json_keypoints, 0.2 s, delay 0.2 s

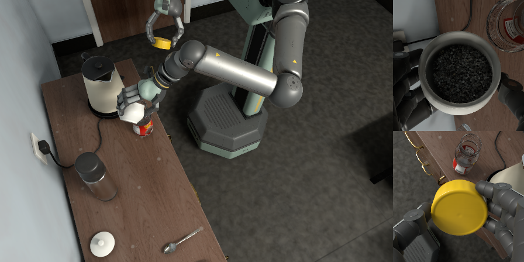R 497 132 322, 40 41 -82, 85 -50 17, 59, tips 0 -37 145, 23 28 147, 0 39 147, -23 33 147. L 676 301 221, 67 -8 -74, -72 18 -67, 80, tips 0 50 145, 23 -43 147, 0 -48 147, -23 -41 147. Camera 749 860 1009, -26 -44 -86, -90 42 5
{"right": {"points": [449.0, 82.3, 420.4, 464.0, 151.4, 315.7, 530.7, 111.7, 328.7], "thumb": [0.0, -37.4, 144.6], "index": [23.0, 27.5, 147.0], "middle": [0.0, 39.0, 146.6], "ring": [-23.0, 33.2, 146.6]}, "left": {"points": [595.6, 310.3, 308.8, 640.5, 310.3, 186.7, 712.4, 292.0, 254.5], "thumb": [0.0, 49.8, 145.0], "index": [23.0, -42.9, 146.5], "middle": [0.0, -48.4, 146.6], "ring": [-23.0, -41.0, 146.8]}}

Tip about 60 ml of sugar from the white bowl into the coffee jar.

{"right": {"points": [448.7, 82.4, 420.4, 470.0, 147.7, 317.0, 524.2, 115.5, 327.6], "thumb": [0.0, -12.7, 138.8], "index": [23.0, 15.4, 144.5], "middle": [0.0, 25.4, 144.7], "ring": [-23.0, 18.2, 143.6]}, "left": {"points": [588.9, 301.0, 305.3, 647.9, 304.4, 192.5, 702.3, 277.1, 252.5], "thumb": [0.0, 21.8, 141.0], "index": [23.0, -26.7, 144.8], "middle": [0.0, -34.2, 145.8], "ring": [-23.0, -25.8, 144.8]}}
